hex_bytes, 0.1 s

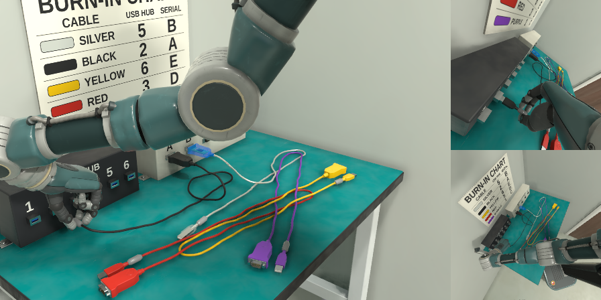R -262 430 689, 0 99 11, 61 -8 79, 8, tips 15 34 125, 24 57 125, 6 57 125, -10 43 56, -22 42 51. Base. Camera 486, 0 40 92, 100 0 0

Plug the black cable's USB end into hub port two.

8158027F8800800800FFF7FF80E7F37FC7F37FE7FD7F27F2800800800800800800800800800
